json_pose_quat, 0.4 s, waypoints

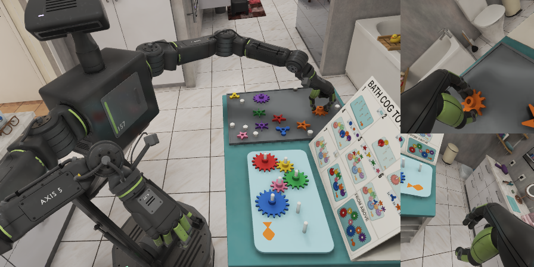R 411 -266 182, -1 0 -100, 99 -13 -1, 45, tips 15 17 124, 24 76 125, 7 77 125, -10 40 66, -22 39 59. L 595 502 32, 0 0 -100, -93 -36 0, 27, tips 15 -25 124, 24 -67 126, 7 -67 125, -10 -40 66, -21 -39 60. Base. Camera 685 -500 738, -43 64 -64, 88 46 -12
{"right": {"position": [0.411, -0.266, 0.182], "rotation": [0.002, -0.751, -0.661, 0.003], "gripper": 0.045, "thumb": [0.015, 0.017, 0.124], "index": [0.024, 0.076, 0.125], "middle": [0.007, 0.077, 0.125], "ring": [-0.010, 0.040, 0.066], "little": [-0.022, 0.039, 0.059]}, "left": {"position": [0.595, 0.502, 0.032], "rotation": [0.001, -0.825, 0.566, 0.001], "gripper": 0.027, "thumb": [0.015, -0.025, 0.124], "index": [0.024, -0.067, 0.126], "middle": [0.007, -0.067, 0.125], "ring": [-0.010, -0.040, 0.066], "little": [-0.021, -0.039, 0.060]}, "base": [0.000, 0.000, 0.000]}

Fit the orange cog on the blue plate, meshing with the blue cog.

{"right": {"thumb": [0.015, 0.016, 0.124], "index": [0.024, 0.077, 0.125]}, "left": {"position": [0.594, 0.502, 0.036], "gripper": 0.016, "thumb": [0.015, -0.030, 0.124], "index": [0.024, -0.064, 0.125], "middle": [0.007, -0.060, 0.125]}}
